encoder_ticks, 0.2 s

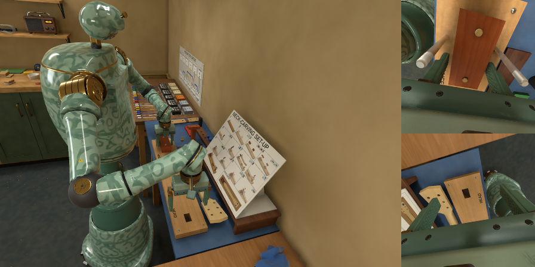R joints 17 58 -12 107 109 -131 -31, 378 -425 1059, 0 0 -100, -98 -18 0, 110. L joints 30 38 -69 118 76 -112 29, 283 150 923, 0 0 -100, 98 21 0, 68. Torso joints 490. Base. Camera 315 -943 1656, 13 85 -51, 99 -11 8
2245,2705,1911,3264,3285,559,1691,110,2393,2484,1262,3395,2914,773,2373,68,490,0,0,2048

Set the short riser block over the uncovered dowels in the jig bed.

2245,2705,1911,3264,3285,559,1691,110,2394,2484,1262,3395,2915,771,2376,68,490,0,0,2048
